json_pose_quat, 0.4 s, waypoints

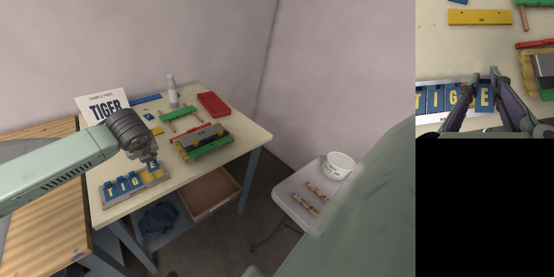R 670 -154 82, 50 -20 -85, -22 -97 10, 19. Camera 221 -53 516, 58 -48 -66, -64 -77 0
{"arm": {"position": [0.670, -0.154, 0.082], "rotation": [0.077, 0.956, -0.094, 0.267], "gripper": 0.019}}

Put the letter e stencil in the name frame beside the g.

{"arm": {"position": [0.672, -0.121, 0.056], "rotation": [0.066, 0.960, -0.043, 0.267], "gripper": 0.001}}
